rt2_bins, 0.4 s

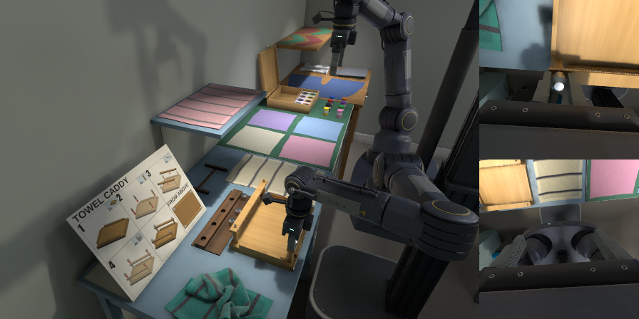R 309 -5 517, 0 0 -100, 0 -100 0, 110. L 296 428 112, 0 0 -100, 0 -100 0, 24. Base. Camera 187 1044 794, 35 -76 -54, -91 -42 0

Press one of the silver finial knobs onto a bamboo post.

0 128 128 128 128 128 128 0 128 128 130 128 128 128 255 128 128 128
